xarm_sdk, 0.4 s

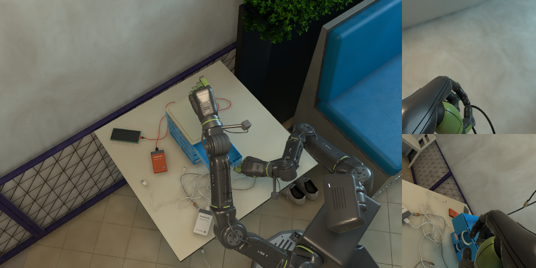R 437 -3 221, 42 -5 -91, 82 46 35, 8, tips 18 31 106, 18 64 107, 6 43 74, -10 40 66, -21 39 59. L 615 27 714, 69 -58 -44, -43 15 -89, 0, tips 18 -45 106, 18 -59 108, 7 -45 63, -10 -43 56, -22 -42 51. Base. Camera 83 658 1812, 33 -38 -86, -78 -63 -2
right.set_servo_cartesian([436.9, -2.8, 221.3, 159.0, 13.4, 114.3])
right.set_gripper_position(72)
right.move_thumb(17.8, 30.5, 106.4)
right.move_index(17.6, 64.1, 107.4)
right.move_middle(6.0, 43.3, 73.7)
right.move_ring(-10.0, 40.1, 65.7)
right.move_little(-21.1, 39.3, 59.4)
left.set_servo_cartesian([614.5, 26.7, 713.7, -116.1, -8.4, -126.1])
left.set_gripper_position(0)
left.move_thumb(18.0, -45.2, 105.9)
left.move_index(18.3, -58.8, 107.8)
left.move_middle(6.5, -44.8, 62.8)
left.move_ring(-9.9, -42.8, 55.9)
left.move_little(-21.8, -41.6, 50.7)
base.move(0.0, 0.0, 0.0)

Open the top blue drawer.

right.set_servo_cartesian([432.5, -28.6, 242.3, 168.6, 12.1, 120.8])
right.move_thumb(17.9, 30.3, 106.5)
right.move_index(17.6, 63.7, 107.3)
right.move_middle(6.0, 43.4, 73.9)
right.move_ring(-10.0, 40.2, 65.6)
right.move_little(-21.5, 39.2, 58.8)
left.set_servo_cartesian([652.1, -32.3, 710.0, -115.0, -9.3, -127.4])
left.move_thumb(19.2, -55.0, 99.7)
left.move_index(20.2, -48.9, 102.5)
left.move_middle(6.6, -44.6, 63.0)
left.move_ring(-10.0, -43.0, 55.8)
left.move_little(-21.4, -41.6, 50.6)
base.move(-0.1, 0.2, 0.0)
